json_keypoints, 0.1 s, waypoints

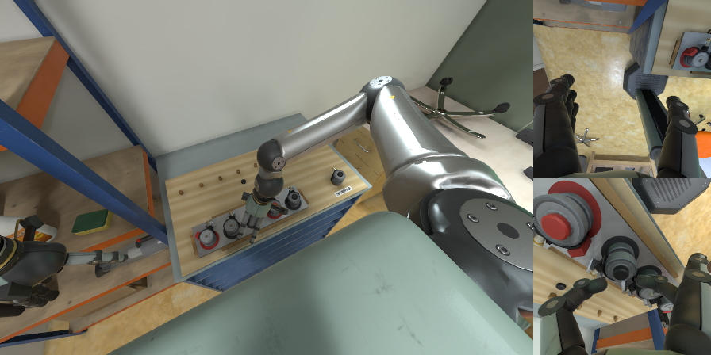R 388 -105 936, 16 20 -97, -78 63 0, 37, tips 0 -29 129, 23 94 137, 0 26 130, -23 96 134. L 348 313 1105, 0 0 -100, 0 -100 0, 126, tips 0 76 145, 23 -74 147, 0 -74 147, -23 -74 147. Base. Camera 120 -31 1550, 52 -25 -81, -43 -90 0
{"right": {"points": [369.1, -128.1, 1052.3, 410.0, -122.4, 936.1, 365.9, -86.9, 936.1], "thumb": [0.0, -28.7, 128.7], "index": [23.0, 93.5, 136.8], "middle": [0.0, 25.6, 130.4], "ring": [-23.0, 96.0, 134.2]}, "left": {"points": [348.0, 313.3, 1225.1, 347.6, 240.3, 1105.1, 347.6, 386.4, 1105.1], "thumb": [0.0, 75.7, 144.9], "index": [23.0, -74.1, 146.5], "middle": [0.0, -74.1, 146.5], "ring": [-23.0, -74.1, 146.5]}, "base": [0.0, 0.0, 0.000]}

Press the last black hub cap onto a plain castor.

{"right": {"points": [375.9, -129.5, 1065.0, 416.4, -123.3, 948.6, 371.8, -87.4, 949.1], "thumb": [0.0, -29.0, 129.1], "index": [23.0, 102.0, 129.9], "middle": [0.0, 27.1, 130.2], "ring": [-23.0, 100.9, 131.4]}, "left": {"points": [348.0, 313.2, 1224.9, 347.8, 240.2, 1104.9, 347.8, 386.3, 1105.0]}, "base": [-0.3, 0.0, 0.000]}
